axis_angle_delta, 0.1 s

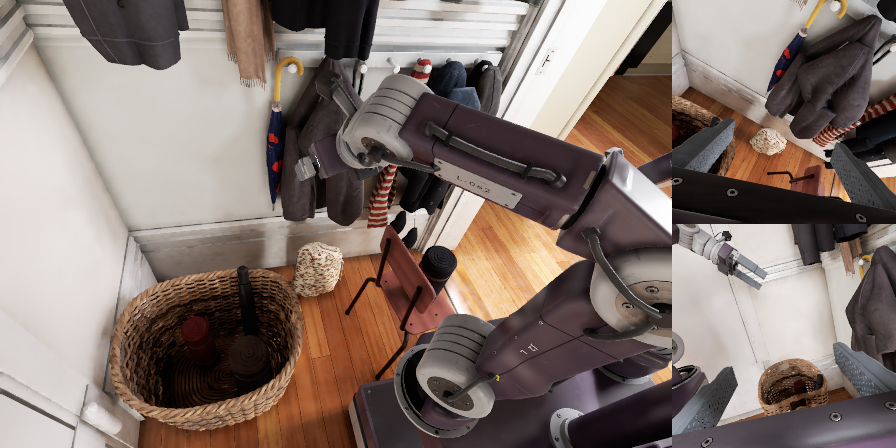R 392 -162 818, 12 99 -7, 99 -12 -3, 110. L 399 304 933, 68 -1 -73, 21 -95 22, 110. Camera -54 459 1309, 62 -24 -75, -24 -96 12

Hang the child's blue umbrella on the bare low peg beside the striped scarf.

right position: 0.0 0.0 0.0
left position: 0.0 -0.1 0.0; gripper: 7.0
